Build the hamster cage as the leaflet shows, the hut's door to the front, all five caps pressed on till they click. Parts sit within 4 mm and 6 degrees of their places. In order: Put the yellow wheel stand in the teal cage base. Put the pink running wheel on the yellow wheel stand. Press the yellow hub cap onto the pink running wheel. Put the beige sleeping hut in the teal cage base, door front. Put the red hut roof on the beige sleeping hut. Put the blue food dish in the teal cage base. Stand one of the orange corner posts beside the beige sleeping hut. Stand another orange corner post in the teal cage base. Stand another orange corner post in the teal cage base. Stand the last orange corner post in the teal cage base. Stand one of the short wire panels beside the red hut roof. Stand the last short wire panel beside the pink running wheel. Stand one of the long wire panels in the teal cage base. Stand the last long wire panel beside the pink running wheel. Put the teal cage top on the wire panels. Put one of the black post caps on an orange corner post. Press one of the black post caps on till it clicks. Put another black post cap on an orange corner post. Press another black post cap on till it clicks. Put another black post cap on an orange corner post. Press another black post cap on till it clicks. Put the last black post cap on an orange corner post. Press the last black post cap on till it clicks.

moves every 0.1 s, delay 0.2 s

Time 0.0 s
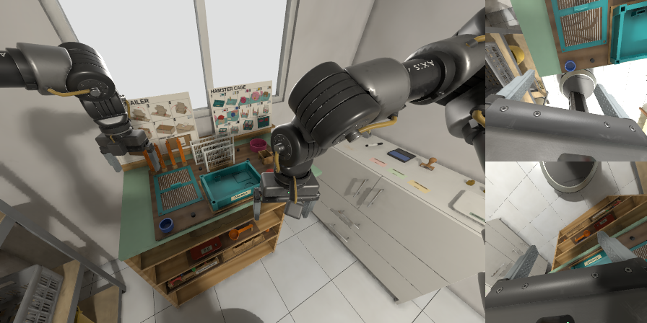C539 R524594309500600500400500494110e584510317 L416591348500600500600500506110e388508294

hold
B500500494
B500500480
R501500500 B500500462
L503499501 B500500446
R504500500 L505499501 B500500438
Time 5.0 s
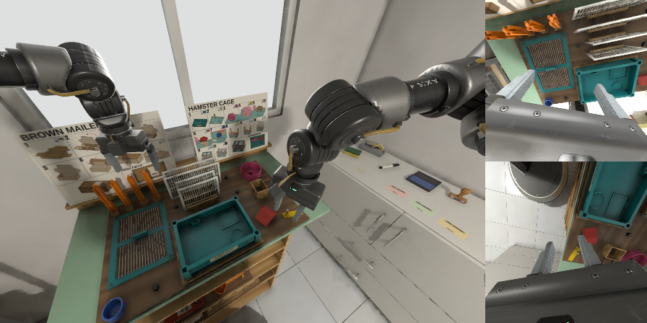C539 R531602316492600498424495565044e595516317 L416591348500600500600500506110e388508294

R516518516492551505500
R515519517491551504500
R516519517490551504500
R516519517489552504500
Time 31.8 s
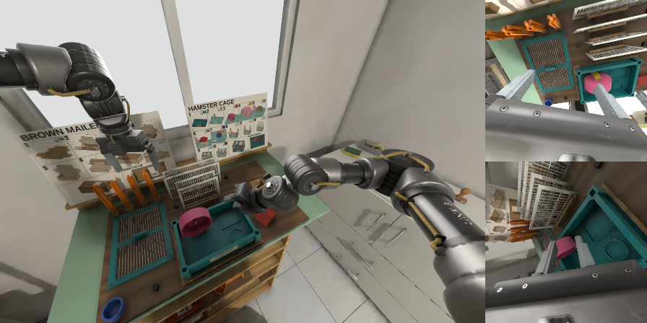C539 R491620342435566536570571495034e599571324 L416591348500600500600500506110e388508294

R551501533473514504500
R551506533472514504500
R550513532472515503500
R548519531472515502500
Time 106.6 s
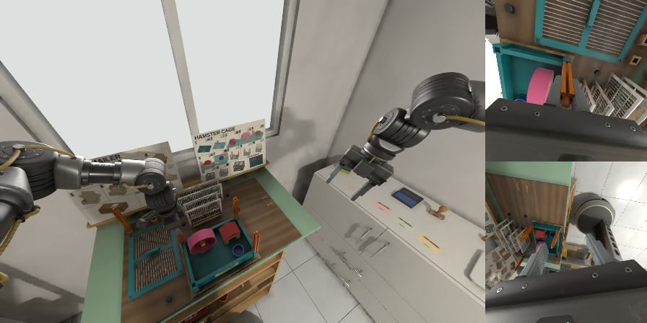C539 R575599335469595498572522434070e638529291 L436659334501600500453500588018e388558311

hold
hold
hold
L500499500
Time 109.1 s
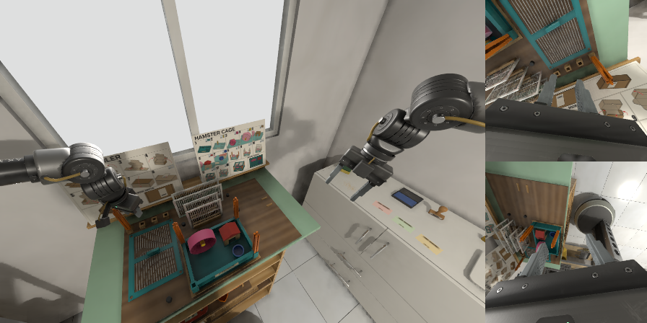C539 R575599335469595498572522434070e638529291 L395640341489597522402486512035e362548287

L456509507512472495500
L464508506510477495500
L475506505507484497500
L484504503505490498500
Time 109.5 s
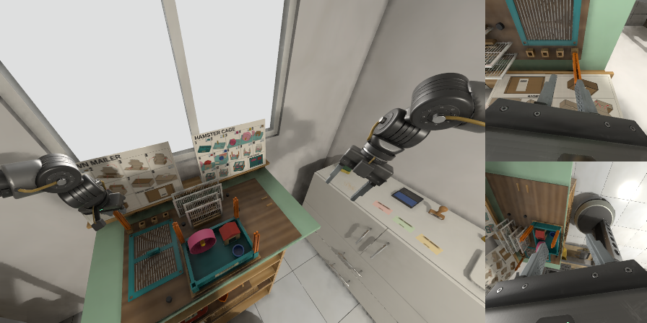C539 R575599335469595498572522434070e638529291 L376643344483593532405494469035e354553277

L493502502503495499500
hold
hold
hold
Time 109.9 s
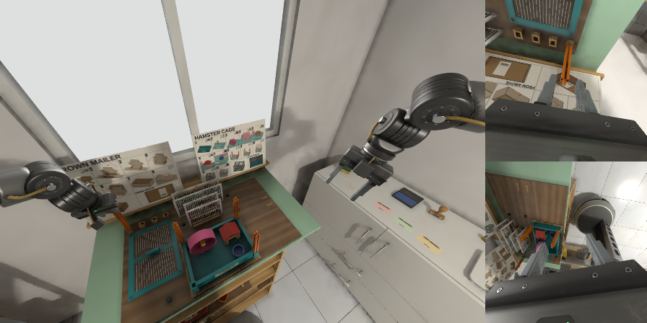C539 R575599335469595498572522434070e638529291 L369645345481591536411500453035e352556273

L499507503
L497516506
L494527510
L492533512
L492534512
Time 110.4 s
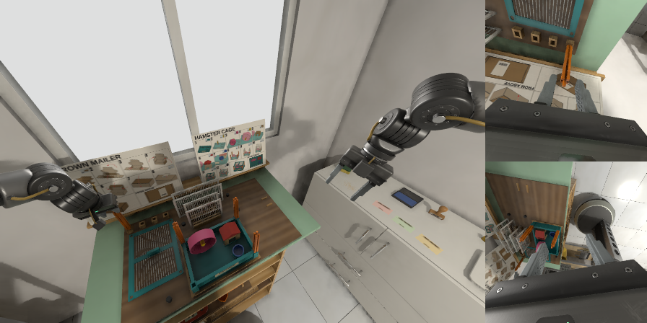C539 R575599335469595498572522434070e638529291 L368647346481591536412500453035e352557274

L494530510
L496522508
L498514505
L498507503
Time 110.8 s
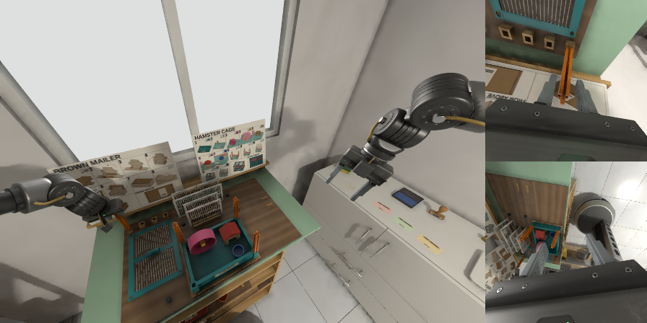C539 R575599335469595498572522434070e638529291 L365660350481591536412500453035e355563278

L499503500500499500500
hold
L500499500500500500465
hold
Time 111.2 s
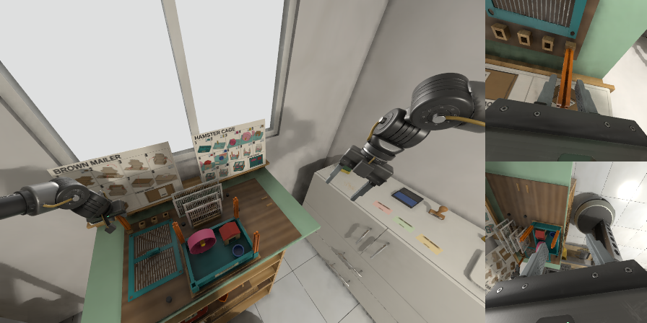C539 R575599335469595498572522434070e638529291 L364664352481591536412500453035e356566280

hold
hold
hold
hold
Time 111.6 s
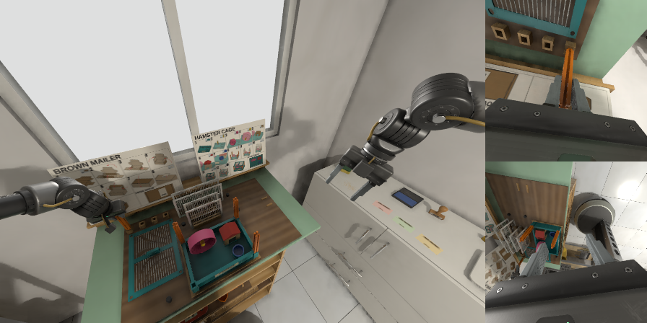C539 R575599335469595498572522434070e638529291 L365664352481591536412500453018e356566280

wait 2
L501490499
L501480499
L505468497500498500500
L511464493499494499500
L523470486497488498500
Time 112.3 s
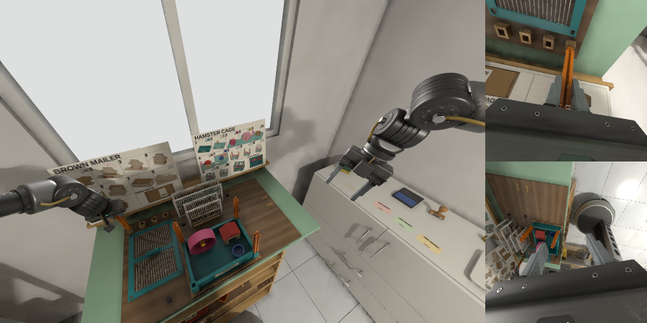C539 R575599335469595498572522434070e638529291 L365660352481591536412500453017e356564278

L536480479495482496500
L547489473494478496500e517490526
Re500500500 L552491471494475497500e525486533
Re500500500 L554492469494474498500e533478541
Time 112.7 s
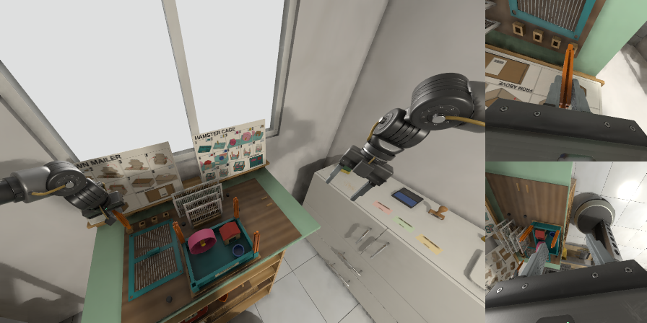C539 R575599335469595498572522434070e638529291 L373649347479593531419501441018e356559280

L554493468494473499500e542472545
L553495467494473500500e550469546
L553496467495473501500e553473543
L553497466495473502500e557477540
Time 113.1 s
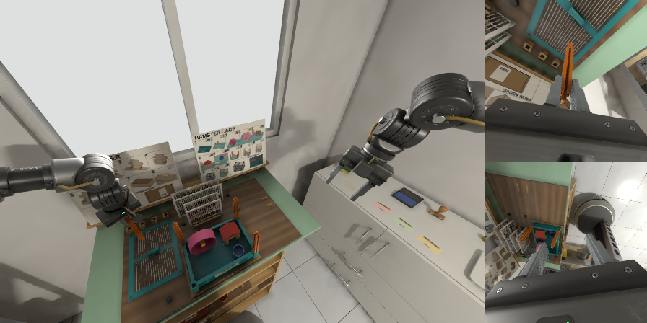C539 R575599335469595498572522434070e638529291 L393646336475595517443499418017e367552293

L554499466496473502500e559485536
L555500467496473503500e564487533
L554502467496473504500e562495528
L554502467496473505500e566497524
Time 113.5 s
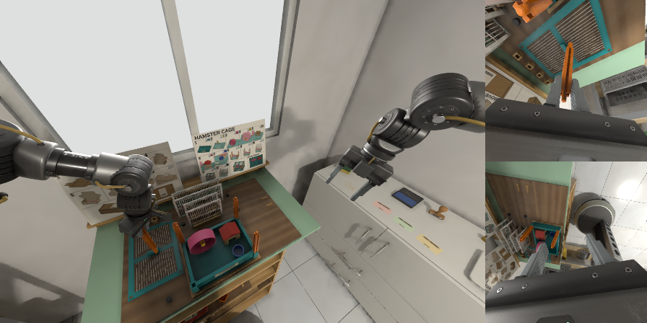C539 R575599335469595498572522434070e638529291 L413645323470595502475494403017e388543309

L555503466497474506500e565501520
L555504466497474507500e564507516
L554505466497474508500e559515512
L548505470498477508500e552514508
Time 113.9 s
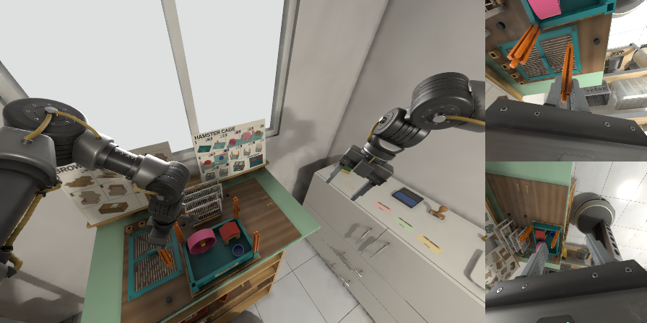C539 R575599335469595498572522434070e638529291 L433645312465593487509490401017e412541319

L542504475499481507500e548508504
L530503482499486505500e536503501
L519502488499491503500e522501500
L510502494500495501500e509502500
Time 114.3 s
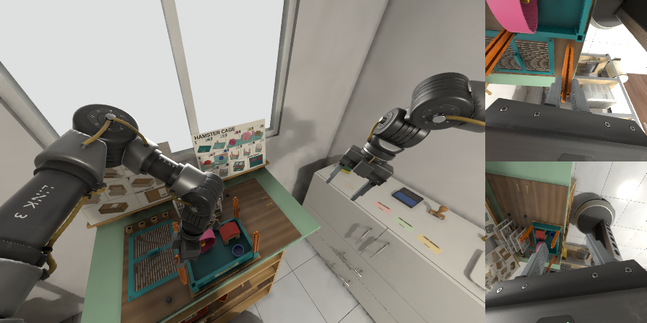C539 R575599335469595498572522434070e638529291 L452647300462589474540490409017e433545322

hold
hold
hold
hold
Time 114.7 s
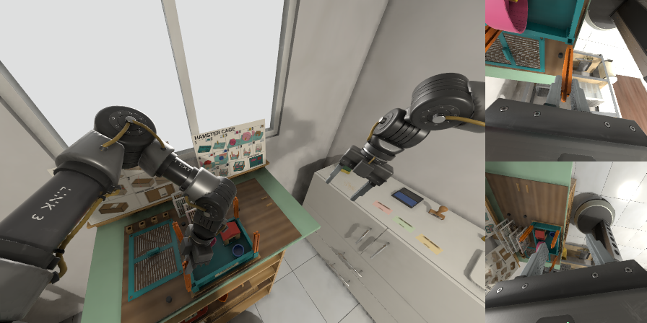C539 R575599335469595498572522434070e638529291 L457648297460587470548492413017e440546323

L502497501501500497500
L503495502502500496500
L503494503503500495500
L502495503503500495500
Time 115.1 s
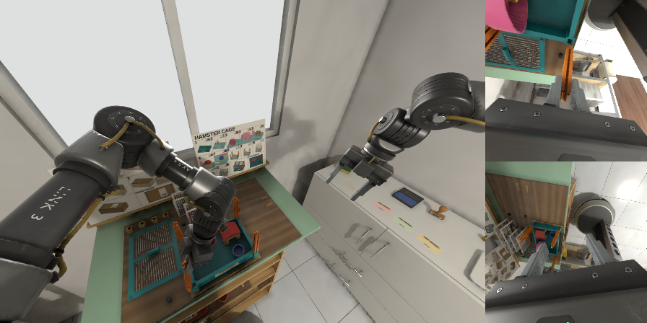C539 R575599335469595498572522434070e638529291 L457647297461587470548491413017e439546323

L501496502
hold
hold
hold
